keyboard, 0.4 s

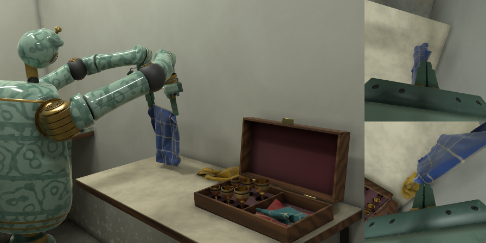R -54 333 1728, 12 99 7, -15 -5 99, 1. L -157 316 1862, 9 99 8, 78 -13 61, 2. Base. Camera 586, -2 21 98, 100 8 0

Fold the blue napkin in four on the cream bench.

R> x1 L> x2
